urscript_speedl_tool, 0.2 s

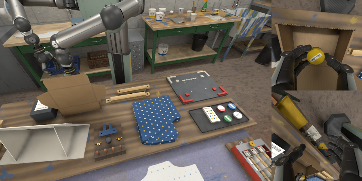R -605 569 787, 17 98 -5, 28 0 96, 62, tips 0 -41 145, 23 39 147, 0 39 147, -23 39 147. L -374 589 598, 0 100 -2, 97 1 25, 42, tips 0 28 145, 23 -23 145, 0 -31 147, -23 -23 145. Base. Camera 717, -1 71 71, 100 1 0

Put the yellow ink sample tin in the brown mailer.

speedl(in_tool([0.002, 0.000, 0.000, 0.00, 0.00, 0.00]), a=5) # right
rq_move(130) # right
set_thumb([0.000, 0.000, 0.000]) # right
set_index([0.000, 0.000, 0.000]) # right
set_middle([0.000, 0.000, 0.000]) # right
set_ring([0.000, 0.000, 0.000]) # right
speedl(in_tool([-0.104, -0.122, 0.073, 0.01, -0.08, 0.00]), a=5) # left
rq_move(201) # left
set_thumb([0.000, 0.000, 0.000]) # left
set_index([0.000, 0.000, 0.000]) # left
set_middle([0.000, 0.000, 0.000]) # left
set_ring([0.000, 0.000, 0.000]) # left
set_base([0.000, 0.000, 0.00])
